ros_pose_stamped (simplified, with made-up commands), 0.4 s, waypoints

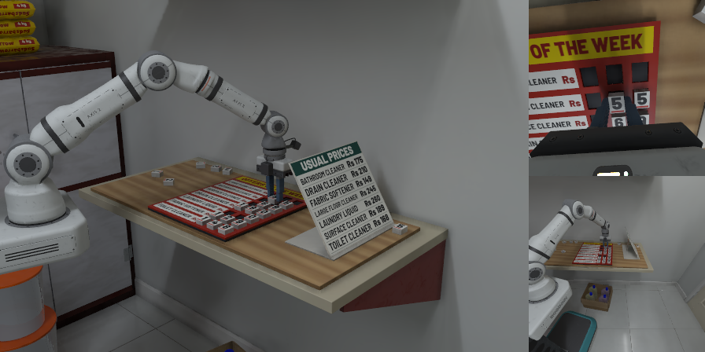R 717 -148 911, 1 0 -100, 27 -96 0, 27. Base. Camera -110 -1522 1501, 47 82 -31, 86 -50 -1
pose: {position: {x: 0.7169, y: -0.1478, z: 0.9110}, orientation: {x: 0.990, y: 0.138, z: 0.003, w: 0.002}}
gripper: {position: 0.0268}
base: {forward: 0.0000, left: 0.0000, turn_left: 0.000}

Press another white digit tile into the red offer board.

pose: {position: {x: 0.7164, y: -0.1475, z: 0.8852}, orientation: {x: 0.990, y: 0.138, z: 0.003, w: 0.002}}
gripper: {position: 0.0178}
base: {forward: -0.0001, left: 0.0000, turn_left: 0.000}
